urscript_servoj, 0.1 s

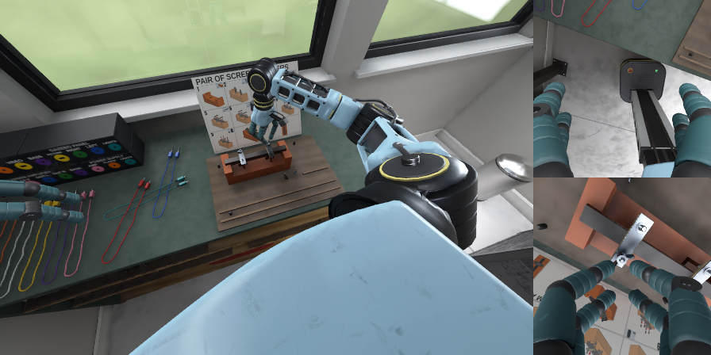R joints 48 53 -45 95 66 -100 -73, 494 -314 149, 0 0 -100, -23 97 0, 14, tips 19 -15 131, 19 15 131, -19 15 131, -19 -15 131. L joints 134 58 -105 121 -59 98 -28, 361 199 379, 0 0 -100, 0 -100 0, 112, tips 19 66 131, 19 -66 131, -19 -66 131, -19 66 131. Torso joints 744. Base. Head -36 58. Camera 109 -41 629, 42 -31 -85, -59 -81 0
servoj([0.8417, 0.9222, -0.7902, 1.6587, 1.1590, -1.7540, -1.2757]) # right
rq_move(223) # right
set_thumb([0.019, -0.015, 0.131]) # right
set_index([0.019, 0.015, 0.131]) # right
set_middle([-0.019, 0.015, 0.131]) # right
set_ring([-0.019, -0.015, 0.131]) # right
servoj([2.3386, 1.0064, -1.8326, 2.1108, -1.0250, 1.7060, -0.4820]) # left
rq_move(0) # left
set_thumb([0.019, 0.066, 0.131]) # left
set_index([0.019, -0.066, 0.131]) # left
set_middle([-0.019, -0.066, 0.131]) # left
set_ring([-0.019, 0.066, 0.131]) # left
set_torso([0.744])
set_base([0.000, 0.000, 0.0000])
set_head([-0.6324, 1.0194])

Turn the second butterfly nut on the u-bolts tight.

servoj([0.8720, 0.9491, -0.8558, 1.7042, 1.1952, -1.7248, -1.9470]) # right
set_index([0.019, 0.015, 0.130]) # right
set_base([0.000, 0.000, 0.0001])
